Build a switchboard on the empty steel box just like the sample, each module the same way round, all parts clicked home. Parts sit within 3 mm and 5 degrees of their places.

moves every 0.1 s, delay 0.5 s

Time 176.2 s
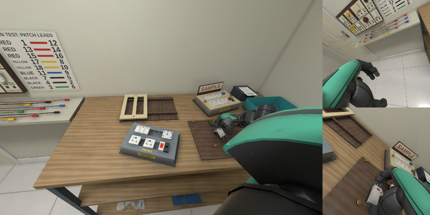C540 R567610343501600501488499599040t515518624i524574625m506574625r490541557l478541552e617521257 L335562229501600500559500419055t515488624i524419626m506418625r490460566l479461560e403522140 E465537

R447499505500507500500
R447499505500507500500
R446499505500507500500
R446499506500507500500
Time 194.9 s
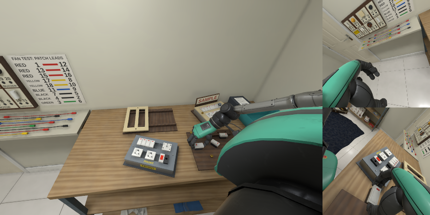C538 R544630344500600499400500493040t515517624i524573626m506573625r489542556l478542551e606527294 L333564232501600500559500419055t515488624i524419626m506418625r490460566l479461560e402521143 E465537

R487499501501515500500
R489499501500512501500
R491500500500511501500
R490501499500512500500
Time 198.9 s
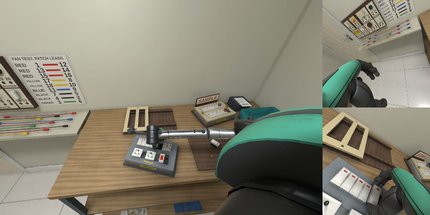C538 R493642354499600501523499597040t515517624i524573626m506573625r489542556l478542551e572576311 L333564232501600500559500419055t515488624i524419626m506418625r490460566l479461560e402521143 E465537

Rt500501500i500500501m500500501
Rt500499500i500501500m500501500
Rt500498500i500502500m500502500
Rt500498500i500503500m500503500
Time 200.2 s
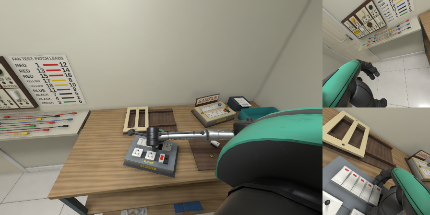C538 R492643354499600501523499597054t515512624i524581625m506580625r490542558l478541553e572577311 L333564232501600500559500419055t515488624i524419626m506418625r490460566l479461560e402521143 E465537

R496495476490500502500t500499500i500499500m500498500r500500501l500500501
R497507483492500501500t500499500i500499500m500499500
R499512492t500496500
R500514497
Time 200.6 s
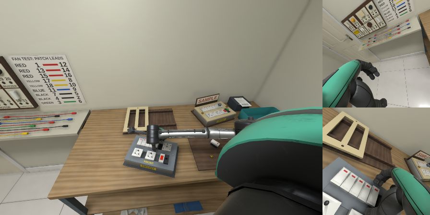C538 R493637354499600499523502597060t515508625i524583626m506585626r490540565l479539558e573574312 L333564232501600500559499419055t515488624i524419626m506418625r490460566l479461560e402521143 E465537

R501514498
R502516497i500502500
R502516497i501502500
R501513498
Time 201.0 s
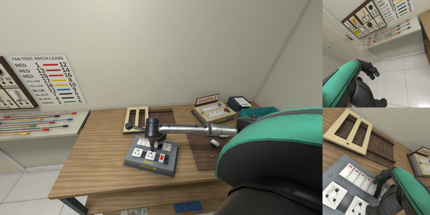C538 R491635347497599487523513597054t515512625i524581626m506582625r490540566l479539560e573575312 L333564232501600500559500419055t515488624i524419626m506418625r490460566l479461560e402521143 E465537

Ri501503501m501503501
Ri501504501
hold
R501507497i502506501m501505501
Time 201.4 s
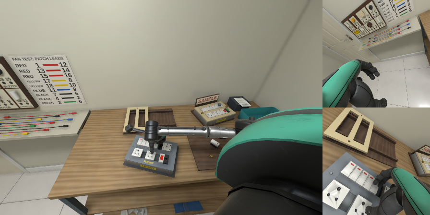C538 R490639347497599488523513597053t515512625i523580625m506580625r490540566l479539560e572576311 L333564232501600500559500419055t515488624i524419626m506418625r490460566l479461560e401521143 E465537

R501500497i502507501m501506502e493499505
R503493499m500506501
R505486501498499501500i502505501m500504501
R510484501499497501500i500499500m499500500
R516488501500495500500i499497500m500497500
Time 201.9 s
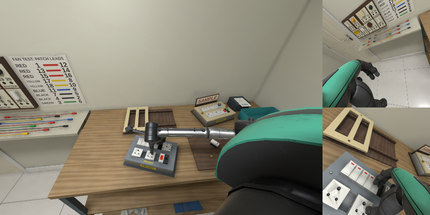C538 R490639347497599489523511597052t515512625i523579625m506579625r490540566l479539560e572577311 L333564232501600500559500419055t515488624i524419626m506418625r490460566l479461560e401521144 E465537

R523494501501493500500m500497499
R529498503501491501500i499498500
R538501505502488501500
R547502507502485501500
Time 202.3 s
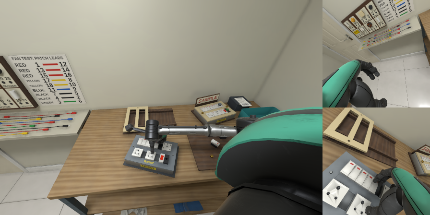C538 R492635346497599487522514597059t515512625i525586626m507586626r490540566l479539560e575573311 L333564232501600500559499419055t515488624i524419626m506418625r490460566l479461560e402521143 E465537

R553502508502483501500
R556502508503483501500
R557502508503483501500
R557502508503482502500
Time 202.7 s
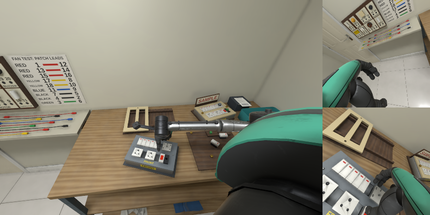C538 R501633348497599488511513599056t515512624i524583626m507583625r490540566l479539560e587563310 L333564232501600500559500419055t515488624i524419626m506418625r490460566l479461560e402521143 E465537

R557502508503482502500
R557503507502482501500
R556503506502482501500
R557503505503482502500
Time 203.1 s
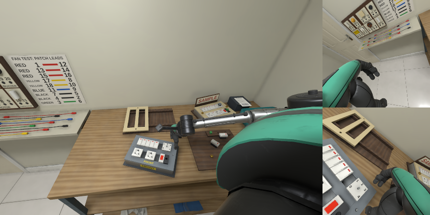C538 R522633351500600491487509599056t515512624i524583626m507583625r490540566l479539560e600539303 L333564232501600500559500419055t515488624i524419626m506418625r490460566l479461560e402521143 E465537

R555502505503483502500
R551502505503484501500
R544503504502486501500
R536504502501489501500
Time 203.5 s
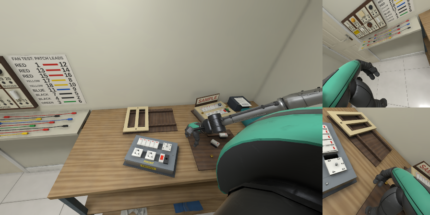C538 R543634355500600494465506593056t515512624i524583626m507583625r490540566l479539560e603524298 L333564232501600500559500419055t515488624i524419626m506418625r490460566l479461560e402521143 E465537

R527509499501492500500
R519515499501494500500
R513518498501496500500
R508518497
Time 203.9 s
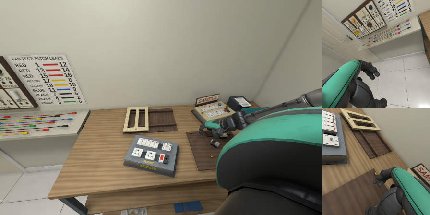C538 R566634360500600498441502581056t515512624i524583626m507583625r490540566l479539560e605519293 L333564232501600500559500419055t515488624i524419626m506418625r490460566l479461560e401521143 E465537

R503514497
hold
L501501498
hold
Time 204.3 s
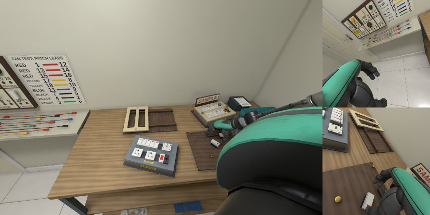C538 R576638361499600499432500574056t515512624i524583626m507583625r490540566l479539560e605523295 L333564232501600500559500419055t515488624i524419626m506418625r490460566l479461560e402521143 E465537

hold
R501509497501499500500
R502516497501498499500
R501518496
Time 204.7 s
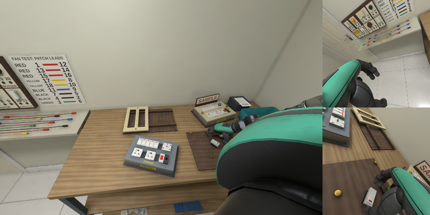C538 R577642361499600499432500573056t515512624i524583626m507583625r490540566l479539560e605526295 L333564232501600500559500419055t515488624i524419626m506418625r490460566l479461560e402521143 E465537

R501514496
R501509497
R501505496
hold
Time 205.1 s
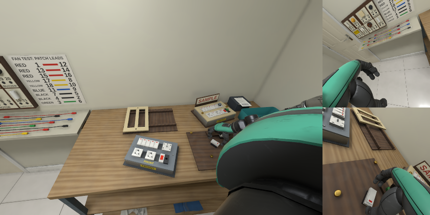C538 R577644361499600500431500573056t515512624i524583626m507583625r490540566l479539560e605528296 L333564232501600500559500419055t515488624i524419626m506418625r490460566l479461560e402521143 E465537

hold
R501502496
hold
hold
